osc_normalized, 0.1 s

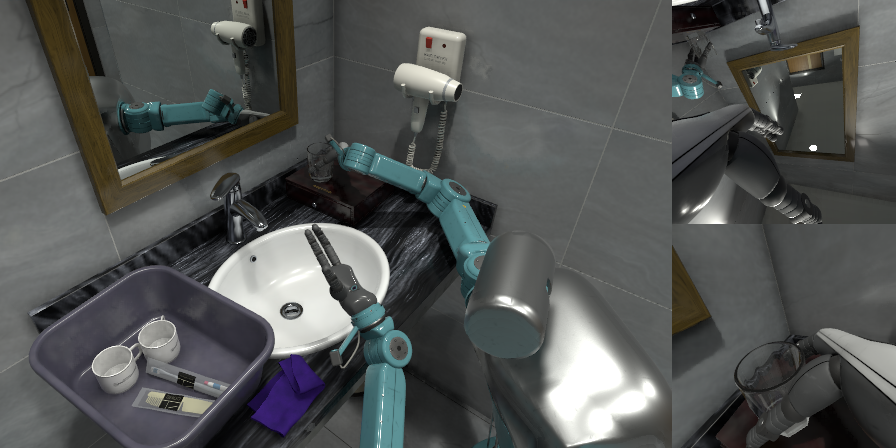R 512 -742 957, 70 -43 -57, -52 -85 0, 96, tips 15 -10 124, 21 104 125, 4 105 126. L 558 -135 1115, 43 0 90, -16 98 8, 96, tips 15 12 123, 21 -106 124, 4 -106 125. Camera 592 507 1651, -8 -80 -60, -100 10 0

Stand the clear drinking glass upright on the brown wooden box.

[-0.048, 0.024, 0.030, 0.000, 0.000, 0.000, -1.00, 0.000, -0.009, -0.003, 0.000, 0.013, -0.006, 0.000, 0.013, -0.007, 0.000, 0.000, 0.000, 0.000, 0.000, 0.000, -1.00, 0.000, 0.000, 0.000, 0.000, 0.000, 0.000, 0.000, 0.000, 0.000]
